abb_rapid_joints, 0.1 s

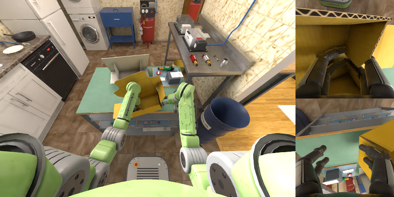R joints -1 -30 72 76 144 123 54, 502 -163 938, 32 12 -94, 3 99 14, 82, tips 18 -54 147, 18 44 147, -18 59 144, -18 -53 147. L joints -13 0 47 54 41 -128 -28, 524 111 830, 1 8 -100, -7 99 8, 0, tips 18 10 148, 18 -2 142, -18 -2 142, -18 11 147. Torso joints 721. Base. Head 0 54. Camera 100 -3 1558, 58 0 -81, 0 -100 0
T_ROB_R: MoveAbsJ [-1.2,-29.8,72.3,75.5,143.9,122.8,54.0], vmax, fine, tool0;
T_ROB_R: g_MoveTo 82.0;
T_ROB_R: Set_thumb [18.5,-53.8,146.6];
T_ROB_R: Set_index [18.4,44.1,147.1];
T_ROB_R: Set_middle [-18.4,58.8,143.6];
T_ROB_R: Set_ring [-18.4,-53.1,146.8];
T_ROB_L: MoveAbsJ [-13.4,0.4,47.1,54.3,41.0,-128.2,-27.6], vmax, fine, tool0;
T_ROB_L: g_MoveTo 0.0;
T_ROB_L: Set_thumb [18.4,10.4,147.7];
T_ROB_L: Set_index [18.4,-2.3,142.4];
T_ROB_L: Set_middle [-18.4,-2.2,142.3];
T_ROB_L: Set_ring [-18.4,11.0,147.2];
Set_torso [721.2];
Set_base [0.0,0.0,0.0];
Set_head [0.1,54.4];

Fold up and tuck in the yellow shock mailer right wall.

T_ROB_R: MoveAbsJ [-1.7,-23.5,72.1,67.6,144.2,126.7,51.2], vmax, fine, tool0;
T_ROB_R: g_MoveTo 100.4;
T_ROB_R: Set_index [18.4,62.9,145.0];
T_ROB_R: Set_middle [-18.4,67.0,141.5];
T_ROB_R: Set_ring [-18.4,-53.7,146.9];
T_ROB_L: MoveAbsJ [-14.0,1.4,45.1,53.2,39.4,-126.8,-28.2], vmax, fine, tool0;
T_ROB_L: g_MoveTo 0.4;
T_ROB_L: Set_thumb [18.7,-4.4,141.2];
T_ROB_L: Set_index [18.4,8.8,138.4];
T_ROB_L: Set_middle [-18.4,8.1,137.9];
T_ROB_L: Set_ring [-18.4,-9.3,138.1];
Set_torso [720.1];
